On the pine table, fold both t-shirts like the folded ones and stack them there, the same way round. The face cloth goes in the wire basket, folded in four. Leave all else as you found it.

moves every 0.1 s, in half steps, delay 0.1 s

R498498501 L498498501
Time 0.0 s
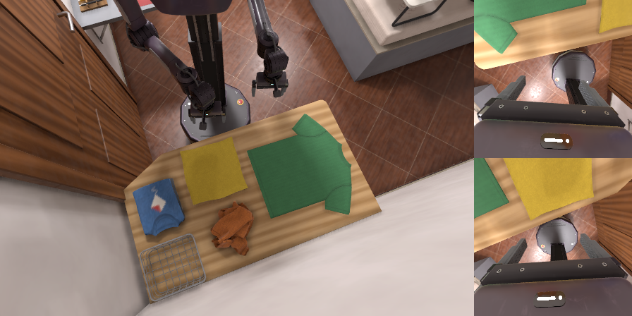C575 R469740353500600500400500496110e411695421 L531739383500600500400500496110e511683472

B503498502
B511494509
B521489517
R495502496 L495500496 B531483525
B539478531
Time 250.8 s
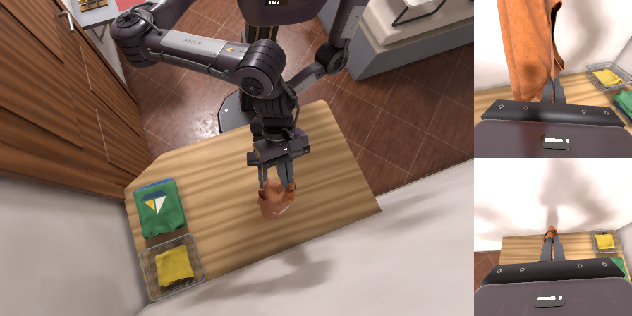C575 R527648271522573435407497464002e445610346 L522722281503534406400504498003e582685390

R490500514491488518500 L539486544498508482500
R490502514491488518500 L538484542499508481500
R490504514489486517500 L539482537499508481500
R489502512489486517500 L538480535497508481500e557492503
R491502511491488518500 L540480531497508481500
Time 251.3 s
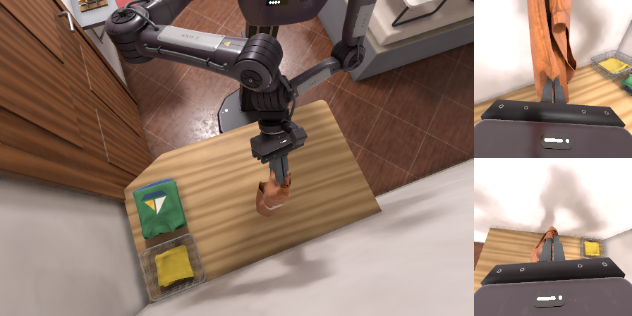C575 R524649274519570431414479454002e442610347 L532719292501534406402521506003e598687394

R492502513491488518500 L541478526499508481500
R492502513491488518500 L543478522499508481500
R492500513491488516500 L544476519497508481500
R492500513491488516500 L544474516497508481500
R493500512491488516500 L543470514499508481500
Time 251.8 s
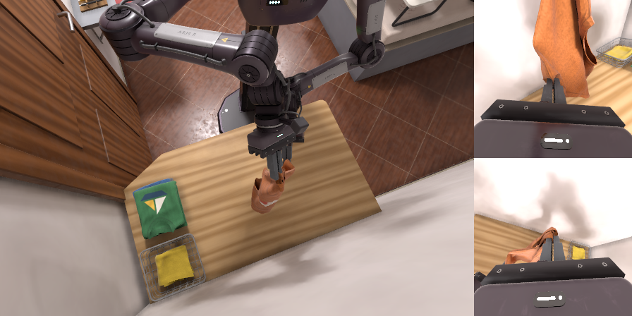C575 R521650277517567427424461447002e439609349 L543713299499532405409538514003e613684396

R493502512491488516500 L545468513499510481500
R493502512491488516500 L545466513498510479500e556470501
R494500513493488514500 L545466513498508479500e553466501
R493500512493488514500 L545464511498508482500
R492500513491488516500 L543462510498508482500
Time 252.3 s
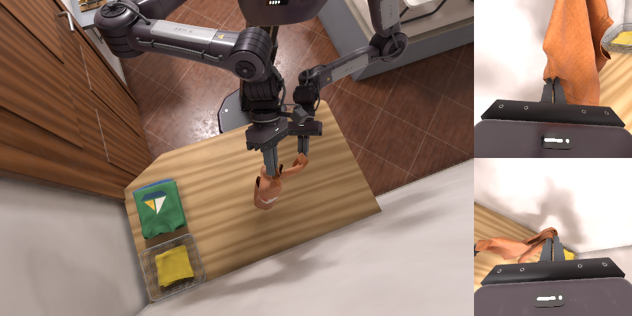C575 R519651279516563424438447443002e436609351 L555704302497531405419555521003e628677397

R492502513491490516500 L540460509498508479500
R493502512491490516500 L537460509498510479500
R492502510491488516500 L537460509499510481500
R492500513493488514500 L535458506499508481500
R492500513493490514500 L531458506498508479500
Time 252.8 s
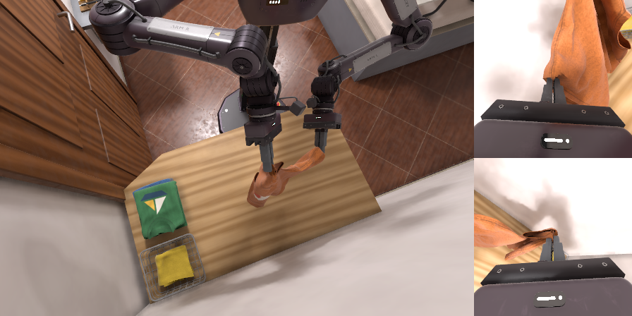C575 R517652281515559421453434442002e433610353 L566694304494531405432569526003e641667401

R492502513491490516500 L528458506498510479500
R491502511491488516500 L528458503498510479500
R492502513493488514500e486498512 L527456501497510478500
R492500513493488514500 L526454499497510478500
R491500511491488516500 L525454498500510478500
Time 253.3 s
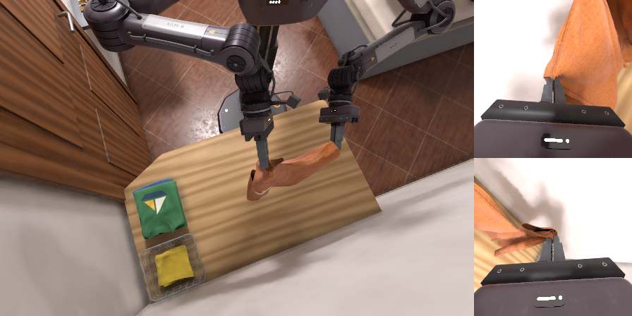C575 R514653284516555418469424443002e430610355 L575682304492531405450581530003e651656405

R491500511490488514500 L524454496500510478500
R491502511490490514500 L523452494497512478500
R491502511491490516500 L523450494497512478500
R492502513493488514500 L523450494500510478500
R492500513493488514500 L522448493500510478500
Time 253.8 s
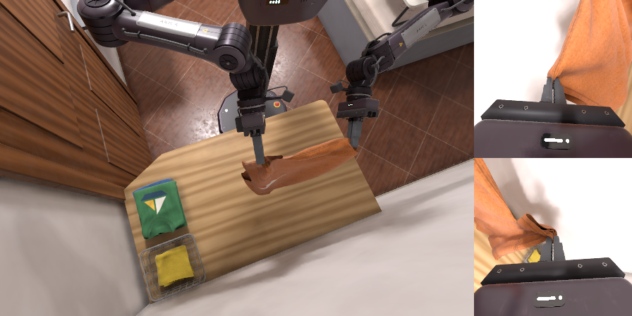C575 R512653286517551416487416447002e426611359 L582669302489531406472590533003e658644410

R491500511491488516500 L518448491500510478500
R492502510491488516500 L517448489500510478500
R492502510493492512500 L513458491498508482500e506476494
R496500508496494508500 L508470494498506487500
R497498507 L504482499
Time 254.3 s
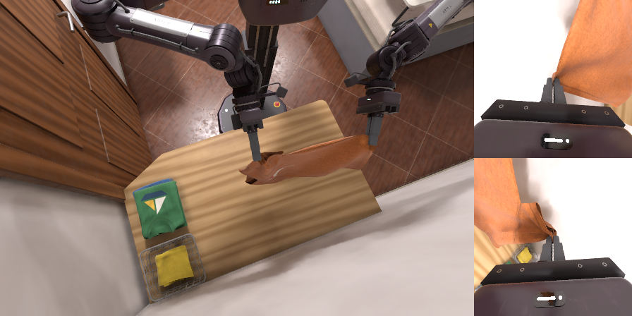C575 R510654289519547414504412453002e421612363 L587656299487533406492594534003e660635411

L501494502
hold
hold
hold
hold
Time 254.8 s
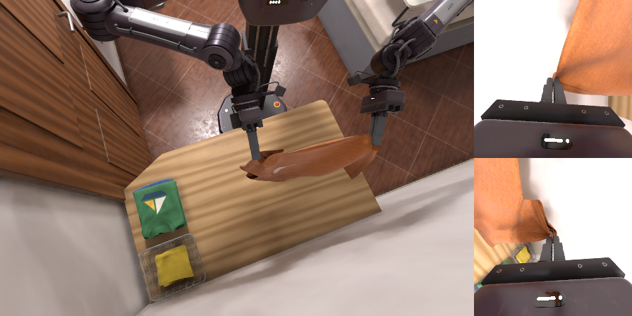C575 R510654289520547414506412453002e420613364 L587654299487533407496594534003e660634411

R501498502 L497498502
L495498503
hold
hold
hold
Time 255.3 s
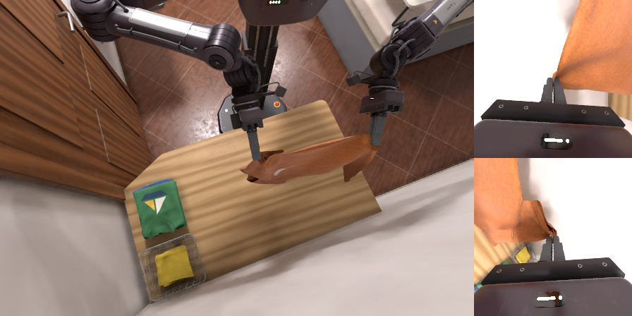C575 R510654289520547414506412453002e421612364 L587654299487533407496594534003e660634411

hold
hold
hold
hold
hold
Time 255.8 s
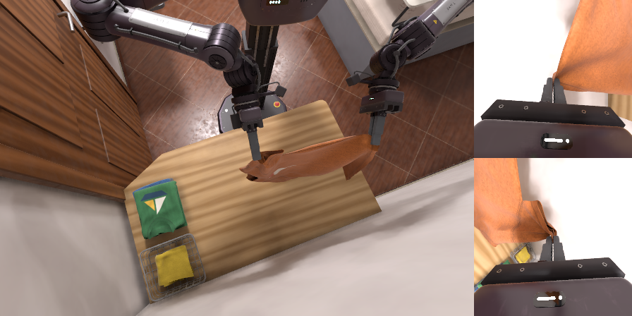C575 R510654289520547414506412453002e421612364 L587654299487533407496594534003e660634411

hold
hold
hold
hold
hold
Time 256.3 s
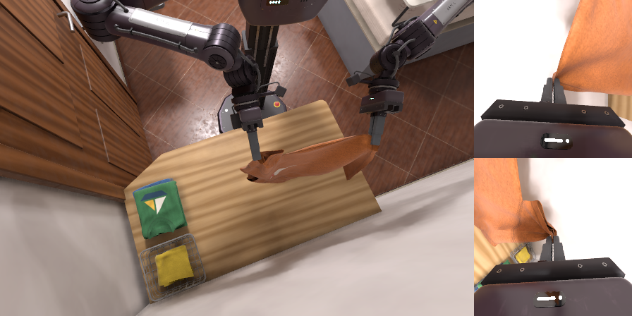C575 R510654289520547414506412453002e421612364 L587654299487533407496594534003e660634411

hold
hold
hold
hold
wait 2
B498499501
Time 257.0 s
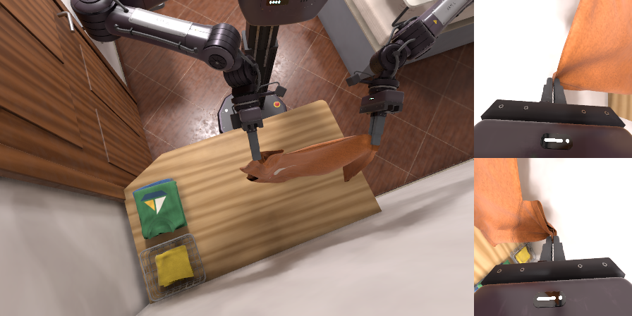C575 R510654289520547414506412453002e421612364 L587654299487533407496594534003e660634411

B493496503
R499498506 B484491506
B475486509
L492494513499500498500 B466481512
B459476515
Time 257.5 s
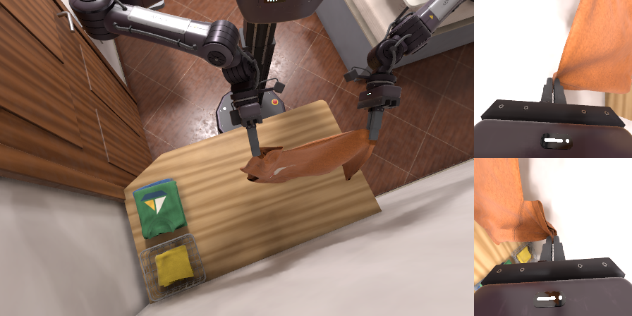C575 R509655293521547414507412453002e417612368 L586655304489533406495594534003e657634419

B453473518
B449470519
B446468520
B444467521
B443467522
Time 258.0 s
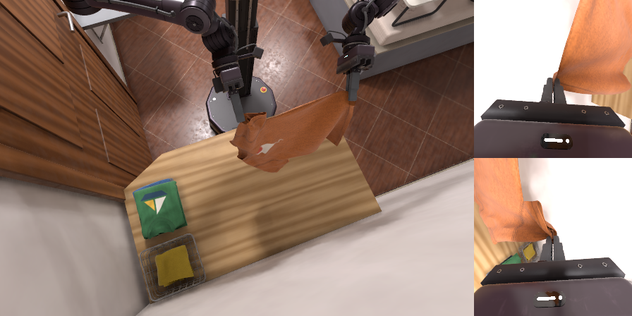C575 R499654318527547416510412454002e403612384 L575654334495533406493594533003e638634451

B444467522
L498496504 B446468521
B449470519
B454473517
B460477515
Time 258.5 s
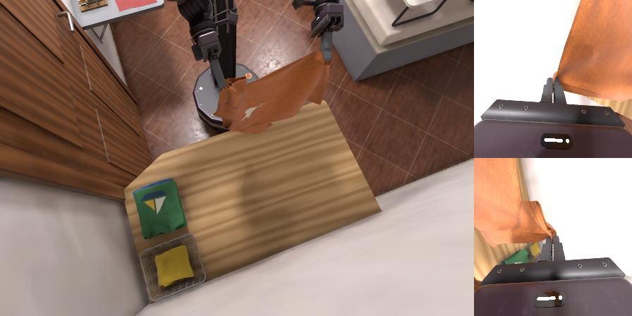C575 R486654343534547418513412455002e386613401 L561654365503533406490594533003e615634487

B467481513
B474485510
B483490506
B492496503
hold
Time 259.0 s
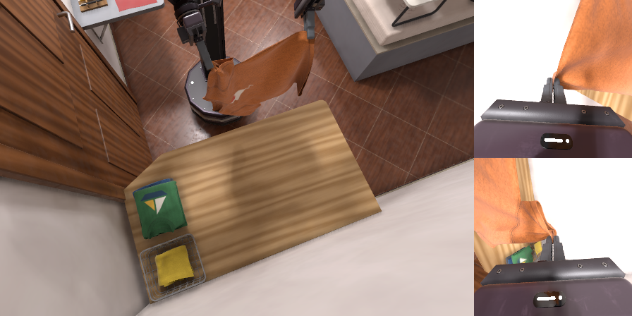C575 R478654356537547420515412456002e376613410 L551654382507533406489594532003e600635506

hold
hold
hold
hold
hold
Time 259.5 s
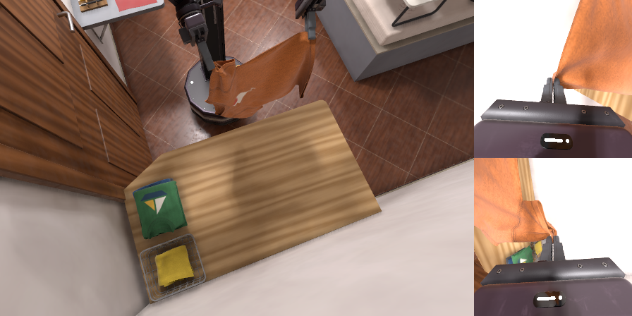C575 R479654356537547420516412455002e376613411 L553655381507533406489594532003e600634507

hold
hold
hold
hold
hold
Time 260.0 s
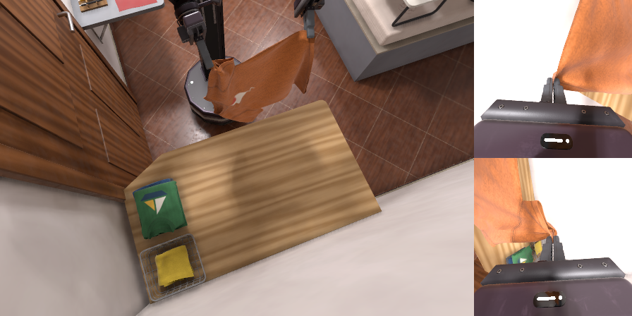C575 R479654356537547420515412456002e376613411 L552654382507533406489594532003e600634507

hold
hold
hold
hold
hold
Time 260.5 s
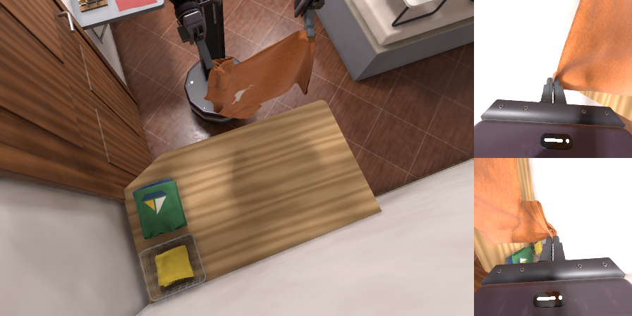C575 R479654357537547420515412456002e376612411 L552654382507533406489594532003e600634507

hold
hold
hold
hold
hold
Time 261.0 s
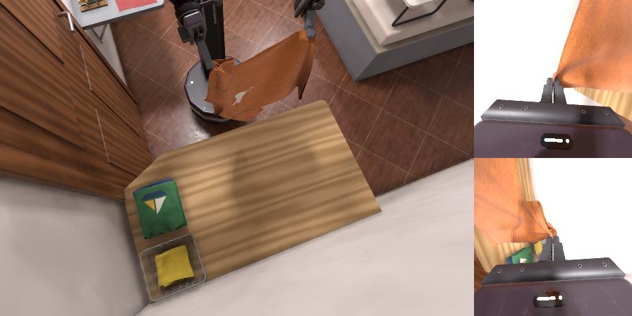C575 R479654356537547420515412456002e376612411 L552654382507533406489594532003e600634507

hold
hold
hold
hold
hold
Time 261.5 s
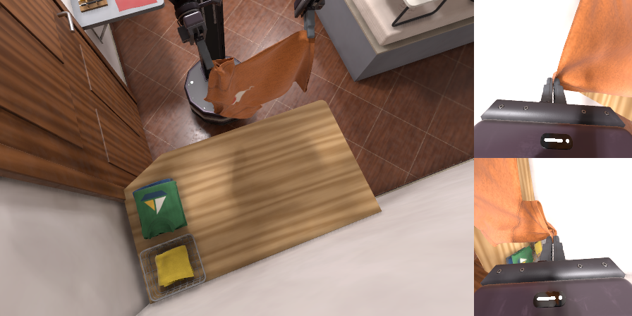C575 R479654356537547420515412456002e376612411 L552654382507533406489594532003e600634507

hold
hold
hold
hold
hold
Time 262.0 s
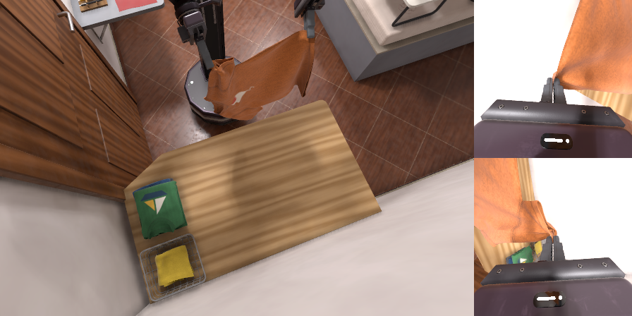C575 R479654356537547420515412456002e376612411 L552654382507533406489594532003e600634507

hold
hold
hold
hold
hold
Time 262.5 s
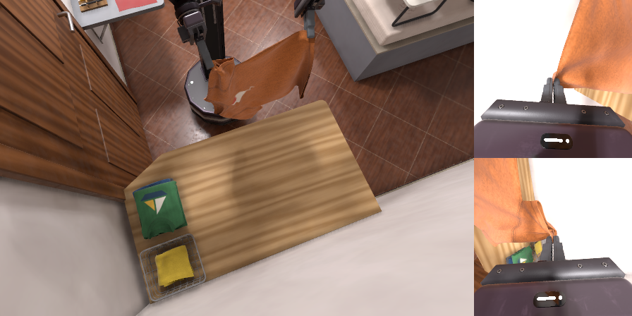C575 R479654356537547420515412456002e376612411 L552654382507533406489594532003e600634507

hold
hold
hold
hold
hold
